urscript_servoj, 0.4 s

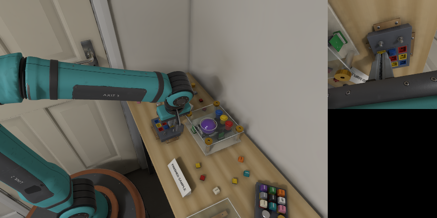R joints 14 -12 126 18 68 -99, 501 -49 39, 6 27 -96, -98 22 0, 3. Camera 212 -483 632, 36 61 -70, 82 -57 -7
servoj([0.2525, -0.2141, 2.1946, 0.3085, 1.1857, -1.7262])
rq_move(249)

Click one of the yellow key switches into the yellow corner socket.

servoj([0.2481, -0.2139, 2.1932, 0.3029, 1.1880, -1.7192])
rq_move(226)
